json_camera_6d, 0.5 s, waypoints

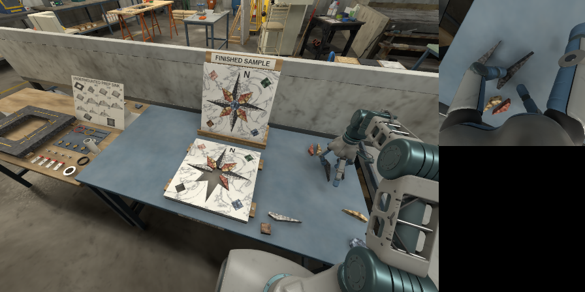R 526 85 795, 0 68 73, -95 -24 22, 36, tips 0 -28 157, 124 0 138, 0 28 157, -124 0 138. Base. Camera 693, 0 -68 -73
{"arm": {"position": [0.526, 0.085, 0.795], "rotation": [-0.322, 0.691, -0.647, -0.947, -0.237, 0.219], "gripper": 0.036, "thumb": [0.000, -0.028, 0.157], "index": [0.124, 0.000, 0.138], "middle": [0.000, 0.028, 0.157], "ring": [-0.124, 0.000, 0.138]}, "base": [0.000, 0.000, 0.000]}

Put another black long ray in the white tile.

{"arm": {"position": [0.532, 0.092, 0.803], "rotation": [-0.339, 0.687, -0.643, -0.941, -0.249, 0.230], "gripper": 0.036, "thumb": [0.000, -0.028, 0.157], "index": [0.124, 0.000, 0.138], "middle": [0.000, 0.027, 0.157], "ring": [-0.123, 0.000, 0.138]}, "base": [0.000, 0.000, 0.000]}
